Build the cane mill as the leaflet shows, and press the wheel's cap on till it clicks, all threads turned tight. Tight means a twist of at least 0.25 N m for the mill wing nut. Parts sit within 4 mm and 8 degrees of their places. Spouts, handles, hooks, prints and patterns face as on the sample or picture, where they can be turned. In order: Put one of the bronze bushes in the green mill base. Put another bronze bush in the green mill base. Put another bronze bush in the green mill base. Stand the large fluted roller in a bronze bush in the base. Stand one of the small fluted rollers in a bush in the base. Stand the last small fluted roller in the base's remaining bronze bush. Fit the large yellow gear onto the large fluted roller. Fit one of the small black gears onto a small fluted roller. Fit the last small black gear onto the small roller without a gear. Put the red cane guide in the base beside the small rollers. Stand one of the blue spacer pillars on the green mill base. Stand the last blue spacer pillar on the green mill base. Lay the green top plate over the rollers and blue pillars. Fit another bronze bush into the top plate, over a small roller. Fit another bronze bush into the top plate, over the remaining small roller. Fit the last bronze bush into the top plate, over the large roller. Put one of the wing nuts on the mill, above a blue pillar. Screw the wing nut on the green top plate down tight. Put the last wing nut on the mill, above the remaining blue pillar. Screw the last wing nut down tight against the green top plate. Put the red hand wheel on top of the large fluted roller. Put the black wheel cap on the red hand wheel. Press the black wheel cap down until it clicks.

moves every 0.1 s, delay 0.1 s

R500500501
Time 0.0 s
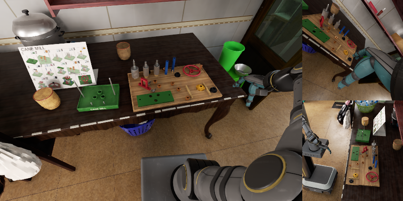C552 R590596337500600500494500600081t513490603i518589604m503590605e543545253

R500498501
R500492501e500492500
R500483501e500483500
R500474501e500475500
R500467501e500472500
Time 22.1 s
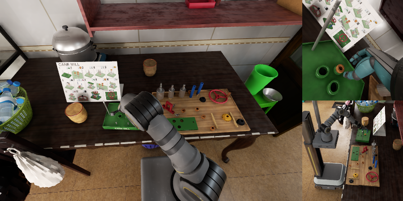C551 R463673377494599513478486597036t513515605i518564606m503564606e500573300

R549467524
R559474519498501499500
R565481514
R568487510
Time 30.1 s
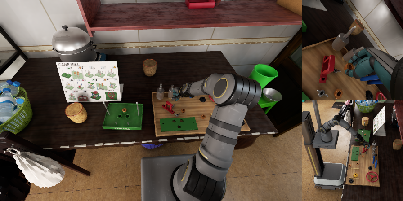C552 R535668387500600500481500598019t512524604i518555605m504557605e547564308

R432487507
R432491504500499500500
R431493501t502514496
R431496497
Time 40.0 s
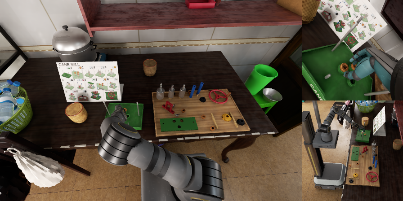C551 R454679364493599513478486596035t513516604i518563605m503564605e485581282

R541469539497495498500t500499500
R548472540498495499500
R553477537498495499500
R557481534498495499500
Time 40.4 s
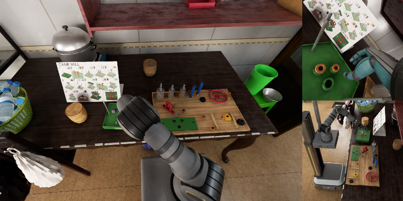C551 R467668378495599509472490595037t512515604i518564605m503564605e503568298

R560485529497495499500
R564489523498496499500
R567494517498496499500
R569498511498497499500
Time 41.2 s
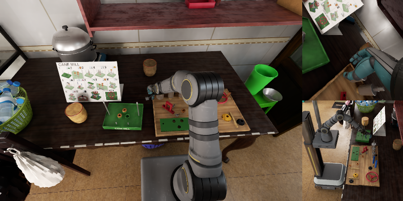C552 R505665388497600504463495593037t512515604i518564605m503564605e541565310

R568511489
R568513488499498499500
R567516487499498499500
R566519486498497499500
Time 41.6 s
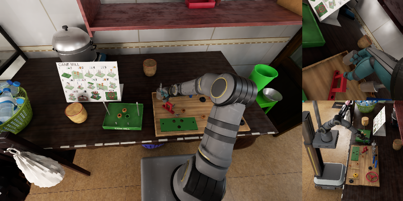C552 R527669384498600503461497592037t512515604i518564605m503564605e561568307

R563523485
R559527486499498499500
R551531487499498499500
R540532489
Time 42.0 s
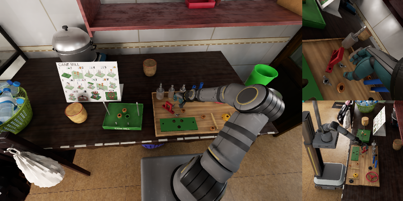C552 R545675380499600501458499591037t512515604i518564605m503564605e574574303

R526527492499499500500
R515520495
R507511498
hold
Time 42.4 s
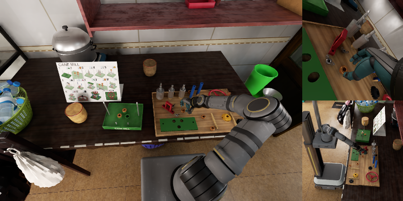C552 R556685377499600500457500590037t512515604i518564605m503564605e583583300

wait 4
R499500500
hold
R499500500
hold
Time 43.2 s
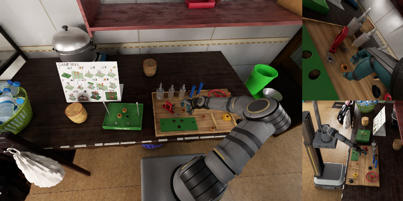C552 R557686377500600500457500590037t512515604i518564605m503564605e583584300

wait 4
R499503502
R498506503
R497512504
R498515503500500499500
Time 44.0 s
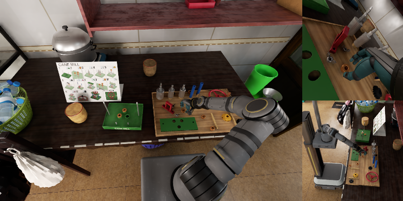C552 R556688377500600500457500590037t512515604i518564605m503564605e583585302

R499515502
R500512501
R500507501
hold
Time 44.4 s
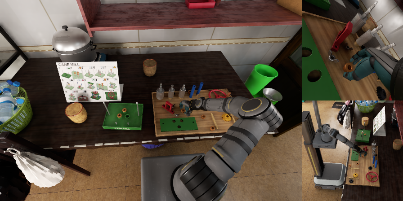C552 R556692378500600500457500590037t512515604i518564605m503564605e583588304

hold
hold
Rt500503500i500497500m500497500
Rt500505500i500495500m500495500
Ri500495500
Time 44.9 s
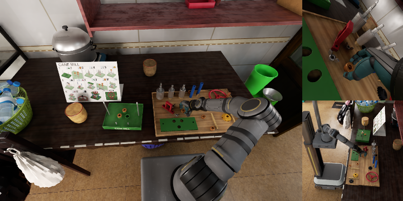C552 R556693378500600500457500590035t512516604i517562605m503563605e583588304

Rt500505500i500495500m500495500
Rt500504500i500495500m500495500
Rt500504500i500495500m500495500
Rt500499500i500499500m500495500
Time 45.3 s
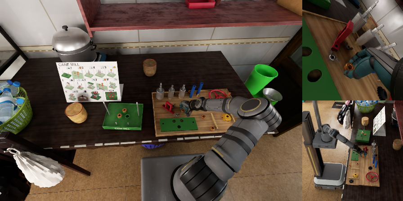C552 R556693378500600500457500590024t513520605i518557606m503557605e583588304

Rm500497500
Rt501509498i500494498m501498499
Rt501517496i500489497m501497498
Rt501514497i500492498m500498499
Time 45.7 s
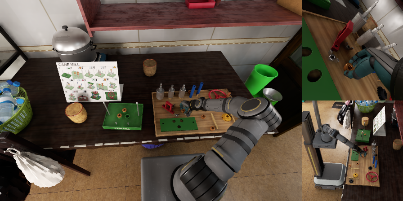C552 R556693378500600500457500590022t513521604i518555605m504555605e583588304

Rt501514497i500491498m500497499
Rt502515496i499490497m500496498
Ri499489497m500495498
Rt502516495
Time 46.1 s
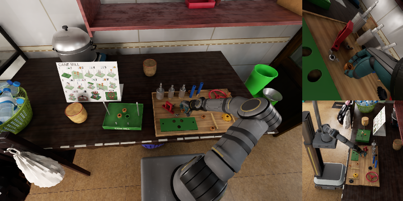C552 R556693378500600500457500590021t512522604i518555605m503555605e583588304

Ri499488497
Ri499488496
R500499500t502516495i499487496m501495498
R500496500t502517495
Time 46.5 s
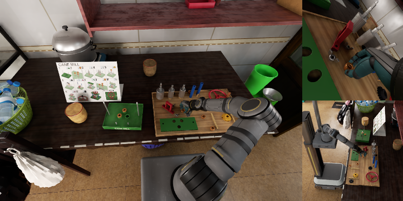C552 R556693378500600500457500590021t513522604i517555606m503555605e583588304

R498489501
R494480503t502518495i500487496
R486469506500502500500
R476459509500503500500t502519494m500494498
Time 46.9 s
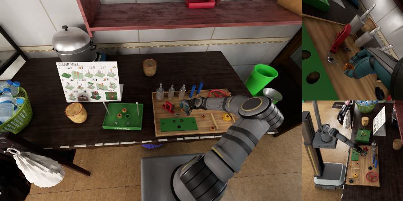C552 R554687379500600500457500590020t513522604i518555606m504555605e581584303

R466453512500504500500i499486495
R459451514500504500500t503520494i499485495
R454455515500504500500
R448462515500505500500
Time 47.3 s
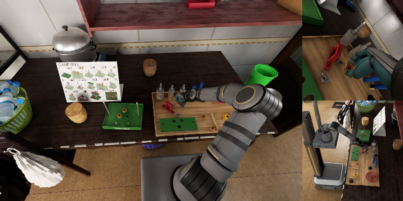C552 R542672383501600500461500592020t513522604i519555605m503554605e568571305

R442470514500505501500
R438476514500505501500
R436483513500505500500
R434489513500505500500
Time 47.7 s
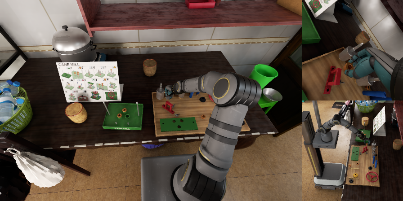C552 R525664387500600500466500594020t513522604i519555605m503554605e554565307

R432495511501505500500
R431501509501505500500
R431505505501506500500
R431508501500507500500
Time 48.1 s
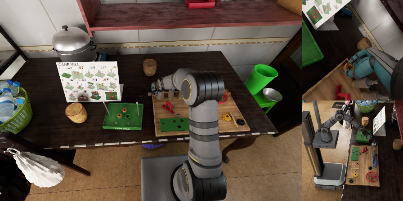C552 R503663391500600500472500596020t513522604i519555605m503554605e532564309

R432509494500509500500
R435510487500510500500
R439512477501513499500
R446514467501515499500
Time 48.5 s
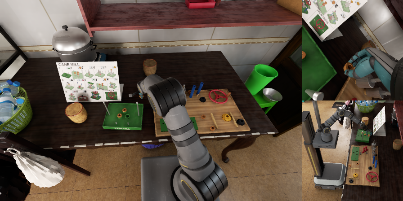C552 R481666389500600499483501598020t513522604i519555605m503554605e510569306

R453518458501517500500
R460522452501519500500
R468526453501518500500
R475529458501516500500
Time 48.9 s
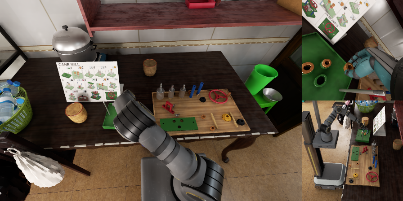C551 R468672374500600500505500600020t513522604i519555605m503554605e490578288

R484527468501512500500
R491522480500508500500
R496514490
hold
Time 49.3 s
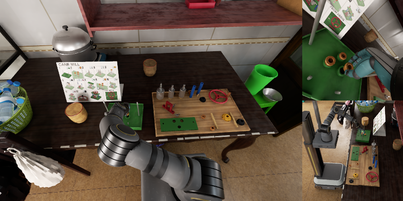C551 R464680366500600501516499599020t513522604i519555605m503554605e483584281

hold
hold
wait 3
Rt504521494i498485495m500495499
hold
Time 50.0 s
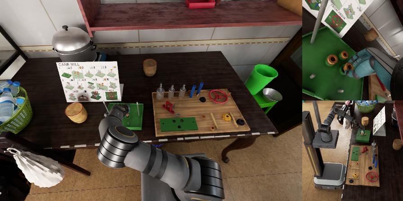C551 R464681365500600500516500599020t513522604i519555605m503554605e483586280

hold
hold
R502500500
Rt501520493
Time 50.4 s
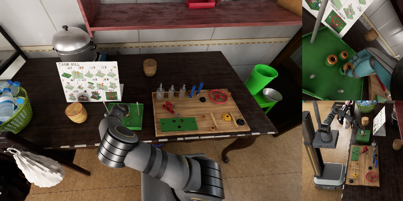C551 R464681365500600500516500599020t515522605i517555606m503554605e483586280

hold
hold
R501500501498501500500
R502501501495501501500
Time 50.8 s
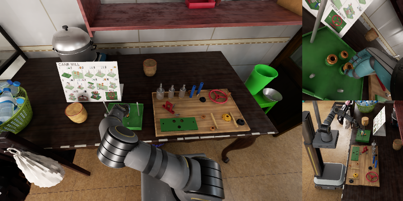C551 R464681365500600500516500599020t514522604i517555606m503554605e483586280

R502501502493500502500
R502501502493500502500
R502502502493500501500
R502503501494500501500t500520493m501495498
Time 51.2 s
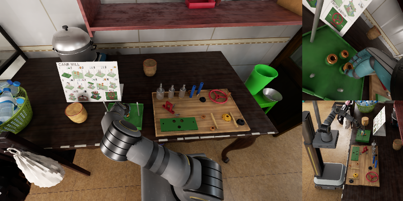C551 R465682365499600493517507598020t514522604i517555606m503554605e485584286

R501503502
R502503502
hold
R501502502
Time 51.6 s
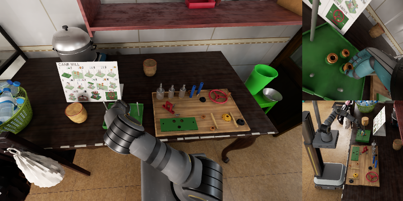C551 R465683366498599489517511598020t513522604i517555606m503555605e486584288

R501501503
R501501503502500500500
R502501501504500499500
R501502499507500499500
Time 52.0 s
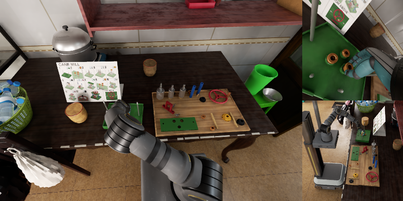C551 R465683366498599489517511598020t513522604i517555606m503554605e486584289

R501503497508500499500
R501503497509500499500
R501504498
R501505499
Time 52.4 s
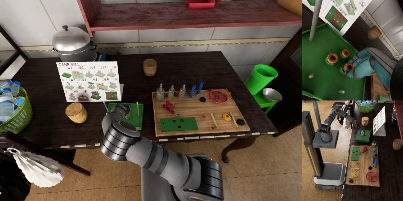C551 R465684366499600499517501599020t513522604i517555605m503554605e482587282

hold
hold
hold
R502502500500500499500t501516496i500489497m500497499
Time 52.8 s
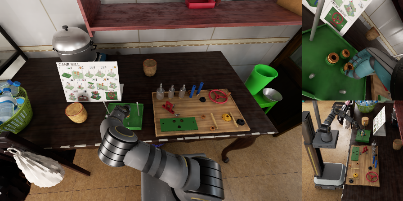C551 R464685366499600501517500599020t512522604i517555605m503554605e482588282

Rt500505499i500496499m500499500
R502501500t500499500i500501500m500501500
R501500500t500499500i499501500m500501500
R501497500t500499500i499502500m500502500
R501493500t500498500i500502500m500503500
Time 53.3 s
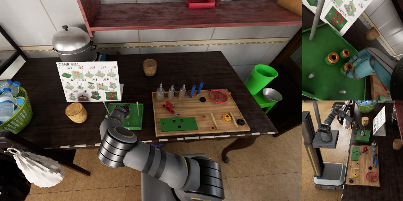C551 R465685366500600501517499599023t513520604i518556606m503555605e482588281

R501490500t500495500i500505500m500506500
R501489500t500496500
Rt500499500
R501495500
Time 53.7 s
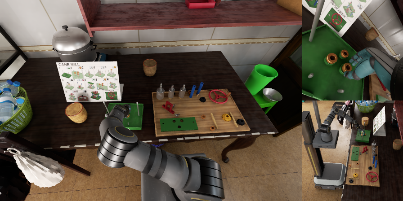C551 R465682365500600501517499599031t512516605i517560606m503560605e482586280

hold
hold
hold
R500501495505500501500t500504500i500496500m500497500
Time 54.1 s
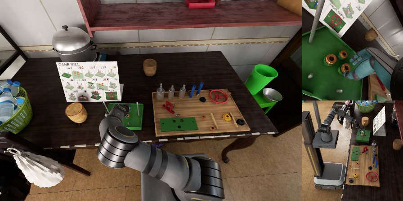C551 R465681365500600501517499599032t512517604i517562606m503561605e483586280

R499501491509500501500t500506500i500493500m500495500
R498502488511500501500m500495500
R498501489511500501500t500501500i500498500m500499500
R499502493t501510498i500493498m500497499
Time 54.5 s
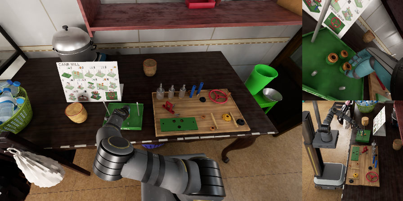C551 R464682363499600510517491598022t513522604i517556606m503557605e480588274

R499503497t500501500i500499500m500498500
R501504500t500506499i500495499m500497500
R501507500t501511497i500493498m500495499
R501509500t500498500i500502500m500499500
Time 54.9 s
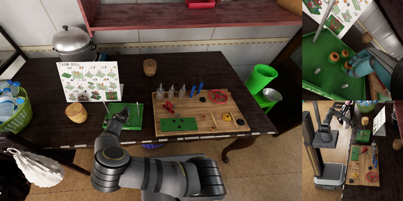C551 R464683362499599514517486598012t513528603i517551605m503554605e478592269

R500512500t500496501
R500515500i500507502m500502501
R501515500i500505501
R501513500i501505501m500503502
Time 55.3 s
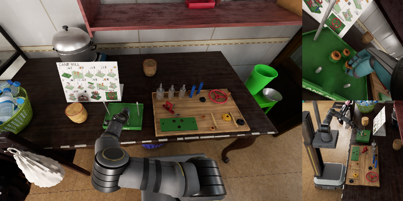C552 R459686362499599515517485597015t513525604i517553605m503553604e473596268

hold
R501509500m500503503
R501504500i501506502m500504503
R501500500m500504504
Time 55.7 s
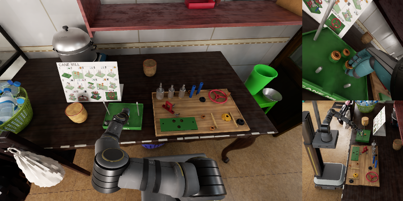C552 R460687362499599516517485597016t513524604i518553604m504553603e473598269

R501497500m500505504
R501496500i500504501
Ri499498500
R501499501i499496499
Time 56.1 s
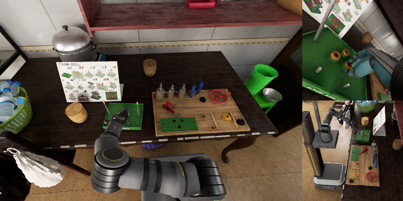C551 R464684362499599515517486598021t513524604i518559606m504557607e478594268

Rm500499499
Rm500497498
hold
R501497501t500494500i500505500m500504499
R501493501t500489500i500511500m500510499
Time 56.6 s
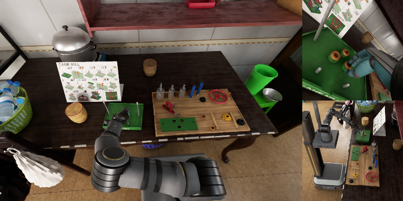C551 R464684362499599514517486598019t513524604i518555605m504556606e478593269

R503485506500502501500t500484500i500516500m500515500
R506474512500504503500t500482500i500518500m500518500
R511464522500507505500t500485500i500514500m500514500
R518457532500510508500
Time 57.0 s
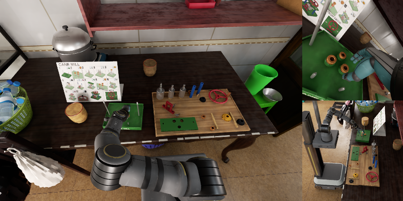C551 R465677365497599514521487597057t513505605i518575605m503574606e480588270

R524456540500512509500
R531459545500514510500m500502500
R537465546500514510500m500501500
R542470547501514511500
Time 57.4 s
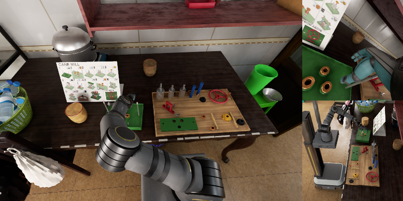C551 R474663379488598515536490593065t513500605i518578605m503578605e486579281

R546476547502514511500
R549480547502514510500
R551483546503514510500
R553484544503514510500
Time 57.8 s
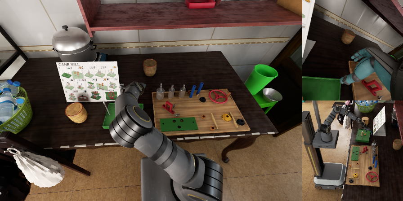C551 R487656392480596519550493587065t513500605i518578605m503578605e491576290

R554486541504514510500
R556489538504514510500
R556499531505514510500
R554511521505515510500
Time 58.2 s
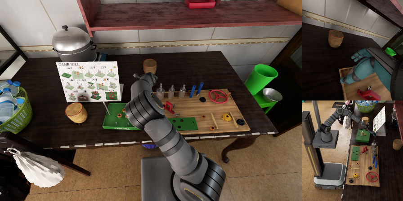C552 R500654406473593527564496577065t513500605i518578605m503578605e495576300

R547525509505515509500
R537535499505513508500
R525536494504509505500
R514529494503505503500
